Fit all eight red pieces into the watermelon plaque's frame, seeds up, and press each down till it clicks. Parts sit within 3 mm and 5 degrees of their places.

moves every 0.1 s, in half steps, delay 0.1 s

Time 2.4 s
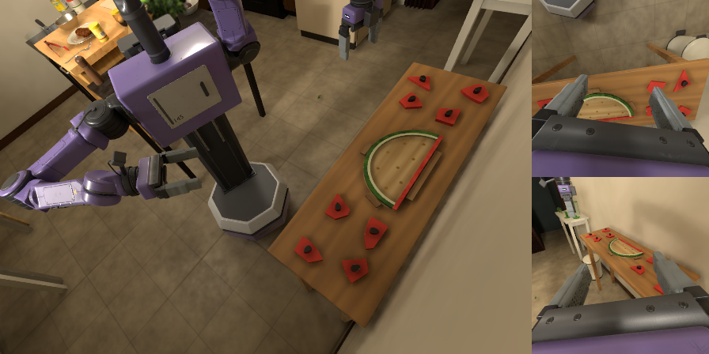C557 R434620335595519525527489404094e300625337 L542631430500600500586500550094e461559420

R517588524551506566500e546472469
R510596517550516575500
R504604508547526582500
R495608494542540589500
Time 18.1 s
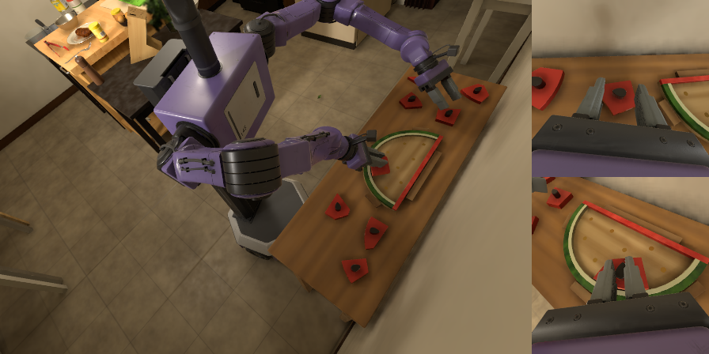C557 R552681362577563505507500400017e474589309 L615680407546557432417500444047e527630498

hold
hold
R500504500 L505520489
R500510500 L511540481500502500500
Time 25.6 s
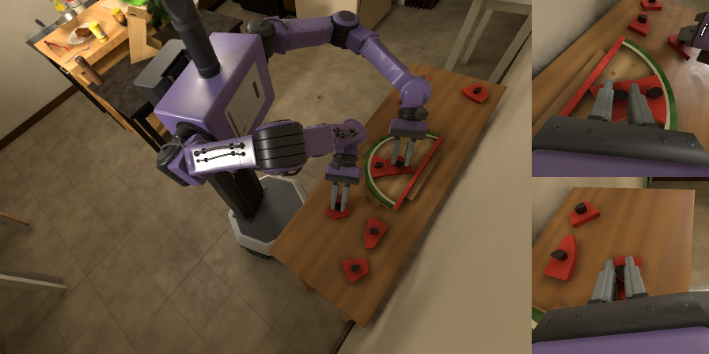C557 R514688328477560423404500528017e485598325 L564685358472556422406500534025e538639473

R525468506500450500500 L501534498
R533466509500450500500 L501534498
R541470512500448500500e481458509 L501528498
R544472514500450500500 L500514500
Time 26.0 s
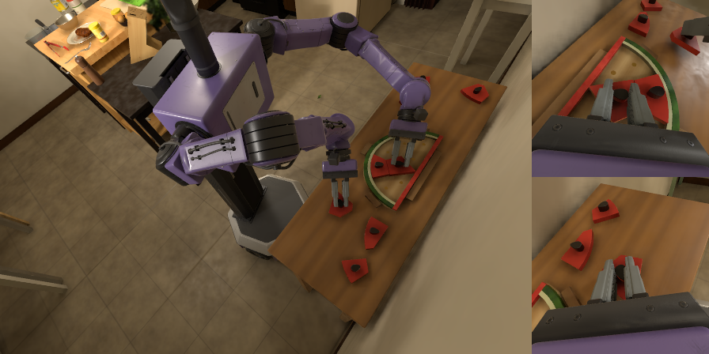C557 R517683329498560420400500503017e483591325 L564686358472554421406500534025e537640472

R547478516500448500500 L500500500
R551480519500448500500 L500496500
R549482520500448500500 L500494500504500501523
R545482522500450500500 L500492500503500500500
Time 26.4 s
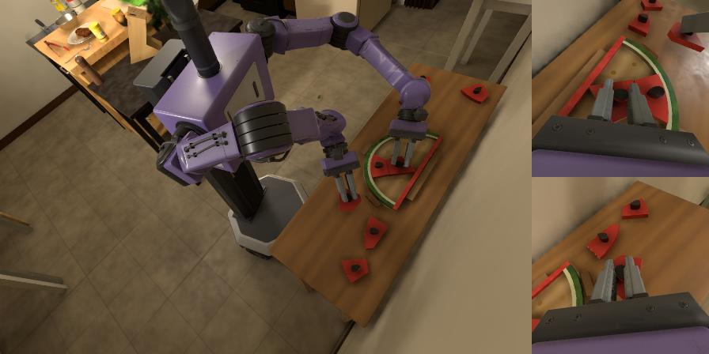C557 R524679331520560422403500475017e480586326 L564686358472555422406500534024e537640472

R544484524500450500500 L500488503
R546486525500448500500 L507472517501494498500
R548488526500448500500 L517456539501486498500
R548490526500448500500 L529448570501478498500
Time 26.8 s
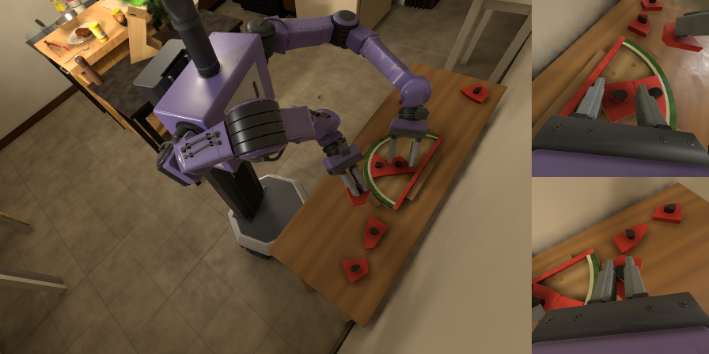C557 R532676335541560431414500449017e478583324 L564684359472556422406499533047e538638473

R546490528500448500500 L537452597502476501500
R545492530500448500500 L544462617502474501500
R545492530500448500500 L548472627502476501500
R545494530500448500500e484496471 L550482631501476498500
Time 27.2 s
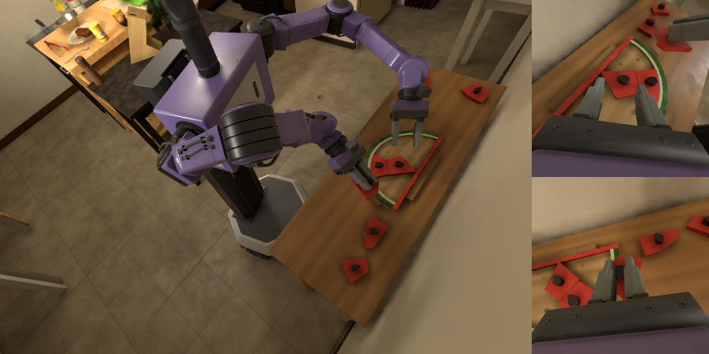C557 R539675339558560445432500427017e475582320 L570676372482557420402500521047e534634486

R545494527501448498500e483498468 L550488631501476498500
R544496528501448498500 L548494632502476501500
R542496530501448498500 L548498632502476501500
R542498530500448500500 L550504633502476501500
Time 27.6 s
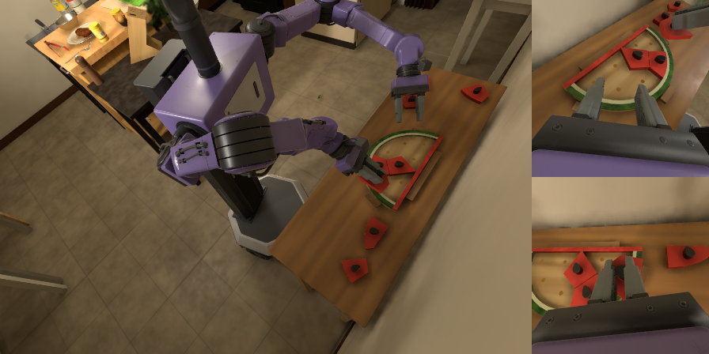C557 R547674344572560464455500411017e473581316 L578674393494558419400500507047e526631500

R542498530500448500500 L550508633503474500500
R541500529500448500500 L550514633503474500500
R541500529500448500500 L548520627503476500500
R541500529500448500500 L541528608502478501500
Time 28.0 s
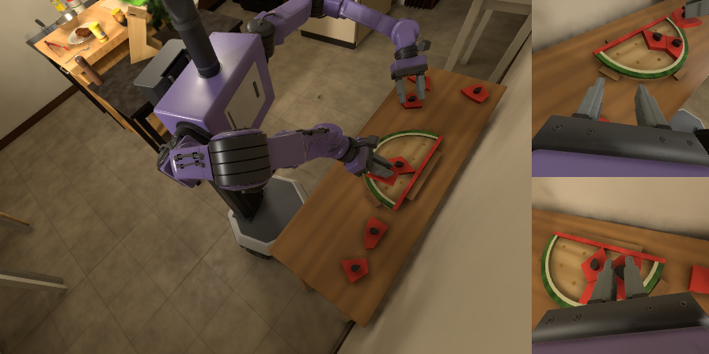C557 R554673349579560485482500402017e471584309 L586675414505559419400500493047e517628509

R541500529502448501500 L531530581502480501500
R541502529502448501500 L520524548
R538502529503448500500 L510514524
R535502530501448498500
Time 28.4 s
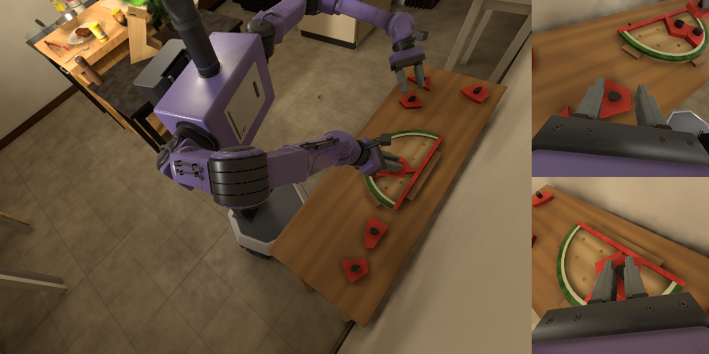C557 R560674354580560508510500400017e470587303 L592679429514559421402499482047e513627513

R536502528501448498500
R536504528500448500500
R536506528500448500500
R534506529500450500500
